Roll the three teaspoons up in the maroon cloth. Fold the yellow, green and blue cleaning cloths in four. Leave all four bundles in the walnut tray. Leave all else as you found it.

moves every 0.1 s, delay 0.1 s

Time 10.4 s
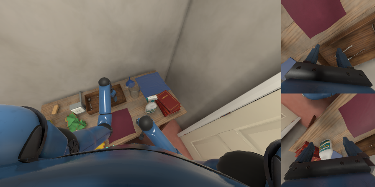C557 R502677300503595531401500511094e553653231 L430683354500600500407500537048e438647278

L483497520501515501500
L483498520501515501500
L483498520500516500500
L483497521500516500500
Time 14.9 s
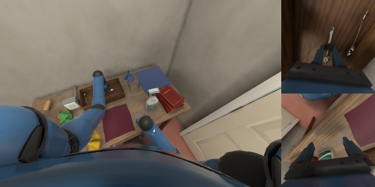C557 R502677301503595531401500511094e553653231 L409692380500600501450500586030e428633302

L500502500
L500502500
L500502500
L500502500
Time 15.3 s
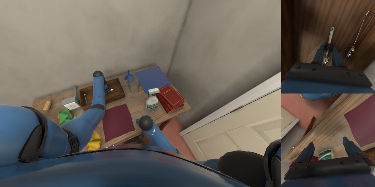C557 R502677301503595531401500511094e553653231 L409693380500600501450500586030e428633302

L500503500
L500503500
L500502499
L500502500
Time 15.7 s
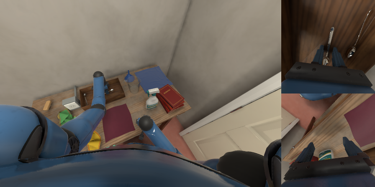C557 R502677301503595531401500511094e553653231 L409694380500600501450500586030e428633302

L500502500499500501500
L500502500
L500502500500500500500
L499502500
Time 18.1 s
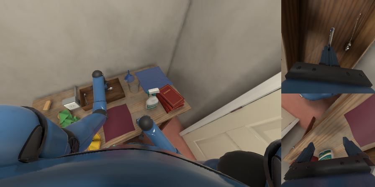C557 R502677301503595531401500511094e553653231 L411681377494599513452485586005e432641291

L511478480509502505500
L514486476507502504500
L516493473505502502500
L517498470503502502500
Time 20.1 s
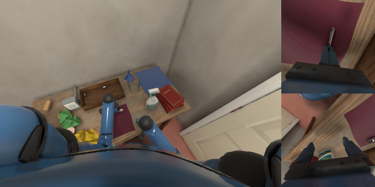C557 R502677300503595531401500511094e553653231 L440693326499600500462500592005e441653248

L500499500500500499500
L500500500
L500500500
hold
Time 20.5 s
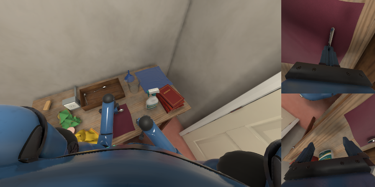C557 R502677301503595531401500511094e553653231 L440693326500600500462500592005e441653248

L500500500
L500501500
L500503500
L500504500
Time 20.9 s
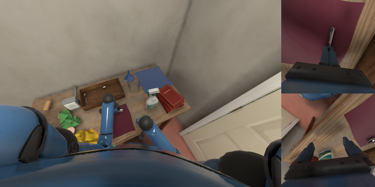C557 R502677301503595531401500511094e553653231 L440694326500600500462500592005e441653248

L500504500500501501500
L500503500
L500502500
L500502500
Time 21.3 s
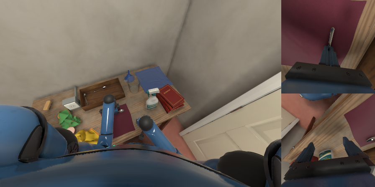C557 R502677301503595531401500511094e553653231 L440696326499600500462500593005e441653248

hold
hold
hold
L500499500500500500515
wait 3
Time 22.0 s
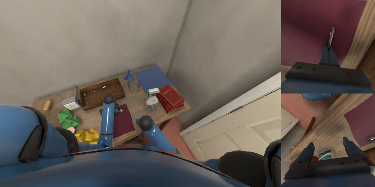C557 R502677301503595531401500511094e553653231 L440696326499600500462500593007e441653248

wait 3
L500500500
hold
hold
L500494501501500500500
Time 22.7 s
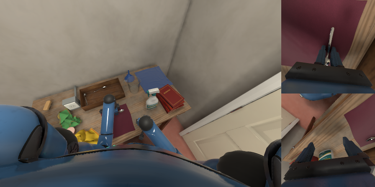C557 R502677301503595531401500511094e553653231 L440696326499600500462500593020e441653248

L499487502503499501500
L496476505506499502500
L493468508509499503500
L490467512512499504500
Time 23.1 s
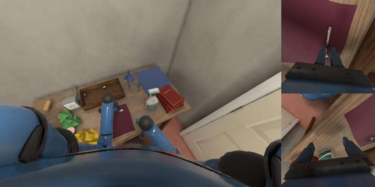C557 R502677301503595531401500511094e553653231 L438686328496600509461491592020e441653247

L488470515513499505500
L485474519511499505500
L481480522509499504500
L477487525506499503500
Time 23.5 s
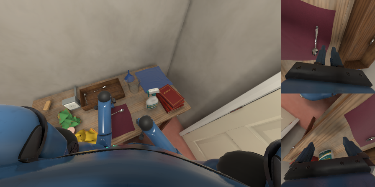C557 R502677301503595531401500511094e553653231 L433675335490597524461474588020e441653248

L474493528
L472497529500500500500
L471498529499499499500
L471498529498499499500
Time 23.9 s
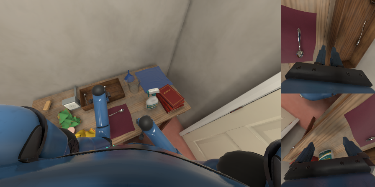C557 R502677300503595531401500511094e553653231 L419672349489596526460472587020e438651263

L471498529
L471498529499500500500
L470499529499499500500
L471500529498499499500
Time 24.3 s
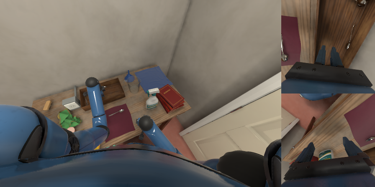C557 R502677301503595531401500511094e553653231 L407672361490597524460474588020e434648274

L472501529497500499500
L472504529496499498500
L472506528495499498500
L473508528495499498500
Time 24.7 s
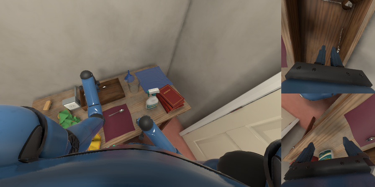C557 R502677301503595531401500511094e553653231 L393674375493598517458482589020e424638293

L474508527495499497500
L481506520496499498500
L489503511497500499500
L496502505
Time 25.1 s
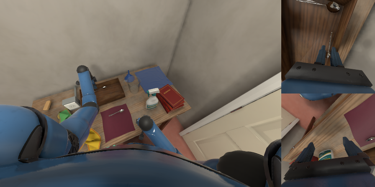C557 R502677300503595531401500511094e553653231 L384677384496599510457490590020e417628305

hold
hold
L500499499
L500500500500500500493
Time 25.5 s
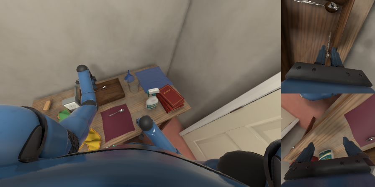C557 R502677301503595531401500511094e553653231 L384677385496599510457489590020e417627306

L500503500
L499506501501499500500
L498511502
L498515502501500501500
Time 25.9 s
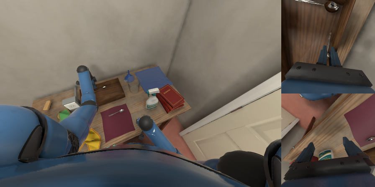C557 R502677301503595531401500511094e553653231 L383680385496599510456489589013e417627305

L497517503501500501500
L498518503
L498517503
L498516502
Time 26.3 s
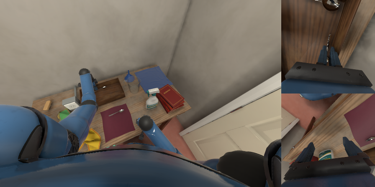C557 R502677301503595531401500511094e553653231 L382688386495599511456488589013e416626306

L498512501
L499508501
hold
hold
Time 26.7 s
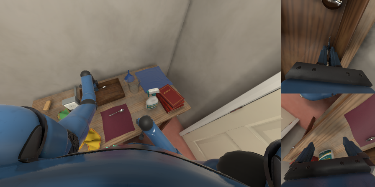C557 R502677301503595531401500511094e553653231 L382692387495599511456488589013e416626307

L500501501500499500500
hold
hold
hold
hold
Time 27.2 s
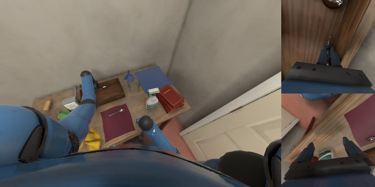C557 R502677301503595531401500511094e553653231 L382692387495599511456488589013e416626307

L500501500
L500502500
L499503501
L499503501
L499503501
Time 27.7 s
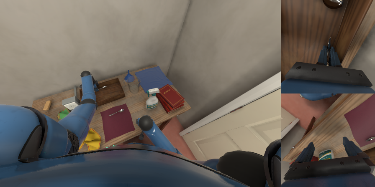C557 R502677301503595531401500511094e553653231 L382693387495599511456488589013e416625307

L500503500
L500503501
L500503501
L499503501
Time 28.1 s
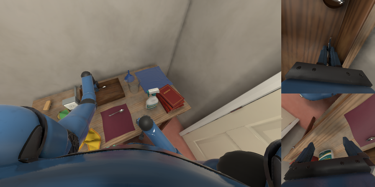C557 R502677301503595531401500511094e553653231 L382694387495599511456488589013e416625308

L499503500
hold
hold
L500501501500501500487
hold
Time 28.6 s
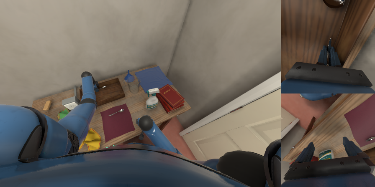C557 R502677301503595531401500511094e553653231 L382695387495599511456488589013e415625308

hold
hold
hold
hold
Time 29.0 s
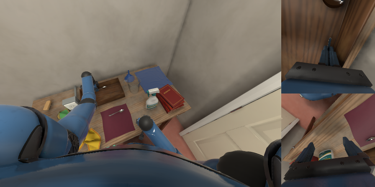C557 R502677301503595531401500511094e553653231 L382695387495599512456488589007e415625308

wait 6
L501496498
L503489495
L506478490501500501500
L509469486502500501500
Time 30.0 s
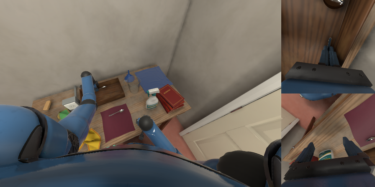C557 R502677300503595531401500511094e553653231 L383691385495599512456487589007e418629304

L512467484503500501500
L513469484503501502500
L516475482504501502500
L519482479504501502500
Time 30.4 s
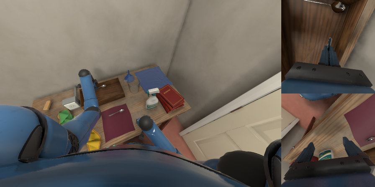C557 R502677301503595531401500511094e553653231 L388677379492598517458481589007e422637295

L522488475504501502500
L524491473503501502500
L525493471503501502500
L525496471503500501500
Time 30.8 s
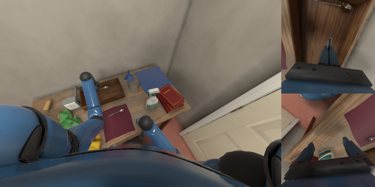C557 R502677301503595531401500511094e553653231 L398672368489597524460474588007e430645281

L525499471503500501500
L525501471503501501500
L525502471502501501500
L524502471502501501500
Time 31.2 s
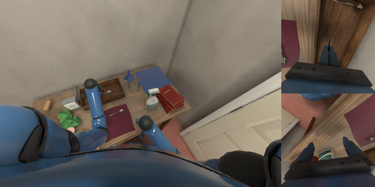C557 R502677301503595531401500511094e553653231 L409671355487595529461469586007e436651266

L524504471
L524507471499501500500
L523511470496501499500
L523514470494501498500
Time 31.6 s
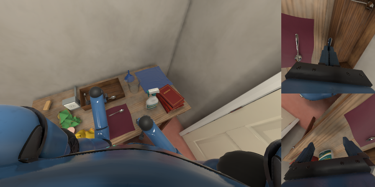C557 R502677301503595531401500511094e553653231 L420674342487595529462468587007e441653252

L522516471494501497500
L521518472493501497500
L519523475491500496500
L515526479490500495500
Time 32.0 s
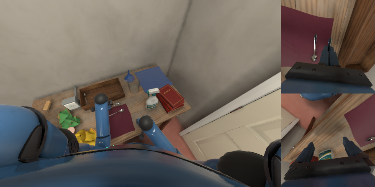C557 R502677301503595531401500511094e553653231 L429680330490597521462477590007e442653244

L509521486491501496500
L505513493494501497500
L502506497
L501502499
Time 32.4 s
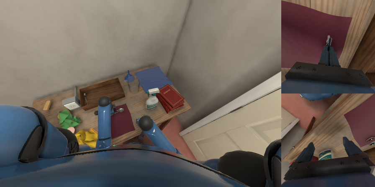C557 R502677301503595531401500511094e553653231 L433689324496600509462491592007e442653242

hold
hold
L500500500
L500501500
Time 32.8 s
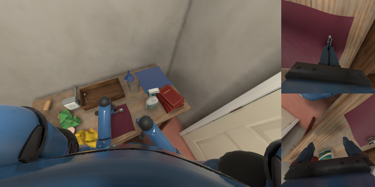C557 R502677301503595531401500511094e553653231 L434690323496600508462491592007e442653242

L499504500
L499505499
L500505499
L500505500
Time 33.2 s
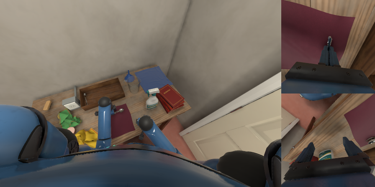C557 R502677301503595531401500511094e553653231 L433692323496600508462491592007e442652241

L500504500
hold
L500500500
L500500500
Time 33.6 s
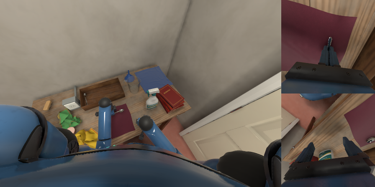C557 R502677301503595531401500511094e553653231 L433693323496600508462491592007e442652241

hold
hold
L500500500500500500513
hold
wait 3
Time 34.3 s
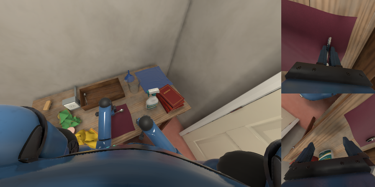C557 R502677301503595531401500511094e553653231 L433694323496600508462491592020e442652241

hold
hold
hold
L499494500500498500500
L498487501501496500500
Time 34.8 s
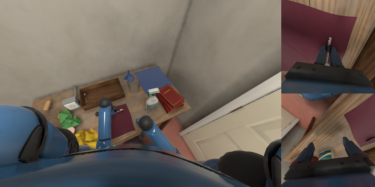C557 R502677301503595531401500511094e553653231 L433693323496600508462491592020e442652241

L495479503504493500500
L491473506507489500500
L488473508509487501500
L486477509510487502500
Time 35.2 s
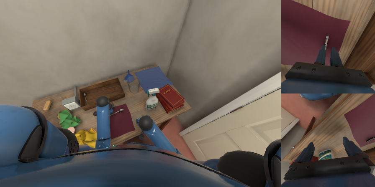C557 R502677301503595531401500511094e553653231 L430683325495599515450484585020e442653241

L485479510510487501500
L484480511509487501500
L483484511508487500500
L482489511506486498500
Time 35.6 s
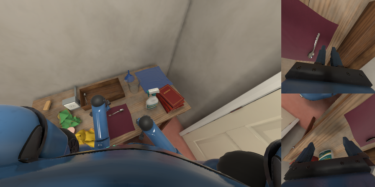C557 R502677301503595531401500511094e553653231 L424675329489596527436473572020e442653242

L480494512505485497500
L479497513503484496500
L479499512502484495500
L478499512502484495500
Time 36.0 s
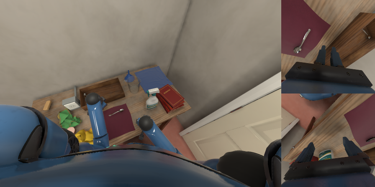C557 R502677301503595531401500511094e553653231 L414672335487594531418472550020e441653249

L478499512503484495500
L479499512503485495500
L479499512502485496500
L478499512502484495500
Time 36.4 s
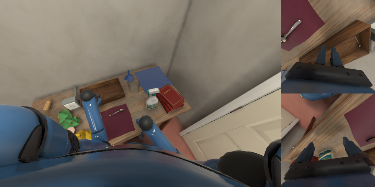C557 R502677301503595531401500511094e553653231 L405671340487594532407478528020e438652257

L478499512502484495500
L479499512502484495500
L479499513502485495500
L478500513501485495500
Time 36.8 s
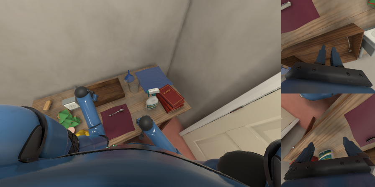C557 R502677301503595531401500511094e553653231 L395671346487594531401485503020e433651264

L478502513498485495500
L478503514495486495500
L478504515494486494500
L478505516493486494500
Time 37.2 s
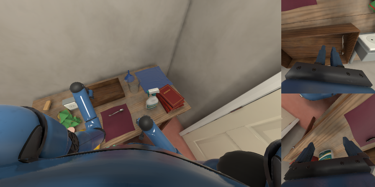C557 R502677301503595531401500511094e553653231 L385672352489596524402493481020e426647276

L478505515493487494500
L479504514493488494500
L485503511495491495500
L491501506497494497500
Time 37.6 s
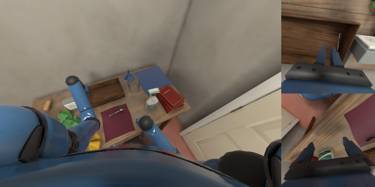C557 R502677300503595531401500511094e553653231 L375675359495599512407499463020e417640287

L496500502
L499499501500499500500
hold
hold
